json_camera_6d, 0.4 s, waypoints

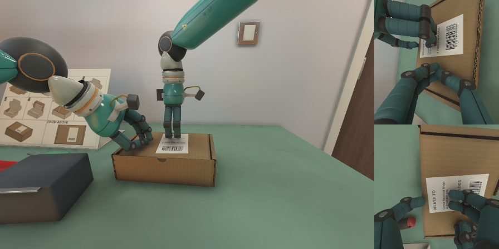R -35 31 436, 1 96 27, -2 27 -96, 40, tips 0 -29 130, 12 28 130, -12 28 131. L -110 37 382, 44 51 74, -2 83 -56, 0, tips 0 5 144, 12 -3 146, -12 -3 147. Base. Head -27 18. Camera 239, 0 -95 -31
{"right": {"position": [-0.035, 0.031, 0.436], "rotation": [1.000, -0.001, -0.016, -0.015, 0.265, -0.964], "gripper": 0.040, "thumb": [0.000, -0.029, 0.130], "index": [0.012, 0.028, 0.130], "middle": [-0.012, 0.028, 0.131]}, "left": {"position": [-0.110, 0.037, 0.382], "rotation": [0.896, -0.233, -0.377, -0.018, 0.831, -0.557], "gripper": 0.000, "thumb": [0.000, 0.005, 0.144], "index": [0.012, -0.003, 0.146], "middle": [-0.012, -0.003, 0.147]}, "base": [0.000, 0.000, 0.000], "head": [-0.467, 0.317]}

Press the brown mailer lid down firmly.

{"right": {"position": [-0.035, 0.036, 0.435], "rotation": [1.000, -0.001, -0.017, -0.016, 0.268, -0.963], "gripper": 0.040, "thumb": [0.000, -0.030, 0.129], "index": [0.012, 0.028, 0.131], "middle": [-0.012, 0.028, 0.131]}, "left": {"position": [-0.110, 0.045, 0.384], "rotation": [0.897, -0.238, -0.373, -0.018, 0.822, -0.569], "gripper": 0.000, "thumb": [0.000, 0.005, 0.144], "index": [0.012, 0.000, 0.145], "middle": [-0.012, 0.001, 0.146]}, "base": [0.000, 0.000, 0.000], "head": [-0.467, 0.317]}
